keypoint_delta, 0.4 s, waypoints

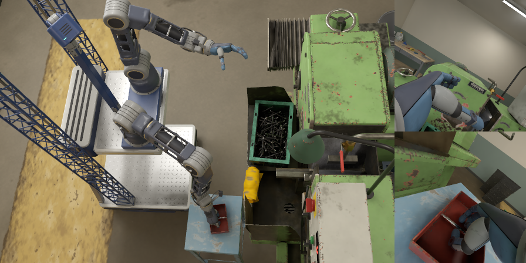R -204 2143 453, 26 96 3, 11 0 -99, 11, tips 14 23 90, 15 55 91, 5 37 62, -8 34 55. L -63 1437 932, 46 8 -88, -89 11 -45, 81, tips 13 10 103, 18 -89 104, 3 -89 105, -11 -90 102. Camera 2822, -13 91 40, 99 15 0

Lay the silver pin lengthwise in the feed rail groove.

R500503500501500494499500506t501504501i500496501m500500500r500500500 L500500500
